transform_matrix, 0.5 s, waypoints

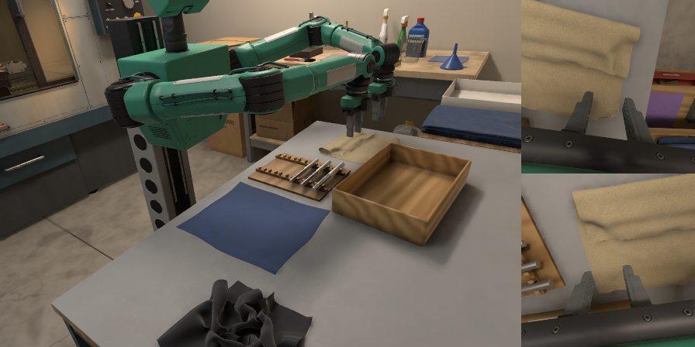R 604 165 92, 0 -1 -100, 24 97 -1, 39. L 646 341 92, 0 0 -100, 24 97 0, 40. Base. Camera 858 -877 514, -45 76 -48, 88 48 -6
right matrix: -0.970 0.243 0.003 0.604 0.243 0.970 -0.012 0.165 -0.006 -0.011 -1.000 0.092; gripper: 0.039
left matrix: -0.971 0.241 0.004 0.646 0.241 0.971 -0.001 0.341 -0.004 0.000 -1.000 0.092; gripper: 0.040
base: 0.000 0.000 0.000

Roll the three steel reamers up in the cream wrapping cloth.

right matrix: -0.970 0.243 0.006 0.661 0.243 0.970 -0.013 0.143 -0.009 -0.011 -1.000 0.084
left matrix: -0.971 0.241 0.008 0.706 0.241 0.971 -0.001 0.333 -0.008 0.001 -1.000 0.084
